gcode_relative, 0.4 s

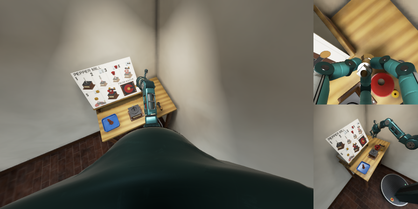R 656 44 204, 44 -6 -90, -70 -65 -30, 15, tips 0 -16 152, 15 8 152, -12 7 151. Base. Camera 97 -6 874, 50 -4 -87, -8 -100 0

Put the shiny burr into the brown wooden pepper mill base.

G91 G1 X-70.5 Y53.7 Z9.5 A0.4 B2.8 C-3.6 S0.6
M100 (index) 0.0 -1.0 -0.4
M100 (middle) 0.0 1.0 0.0
